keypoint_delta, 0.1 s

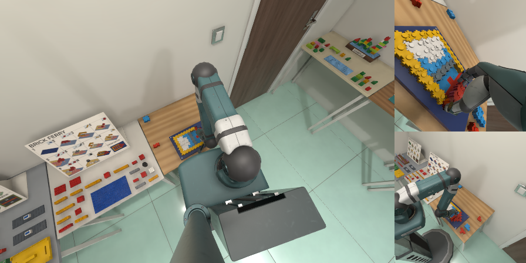R 36 942 388, 18 98 11, -56 1 83, 60, tips 17 7 125, 21 82 126, 4 81 126. Base. Camera 994, 0 91 42, 100 0 0

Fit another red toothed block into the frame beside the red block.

R500504500492500513508500488t500515500i499497500m501490498 B500500500
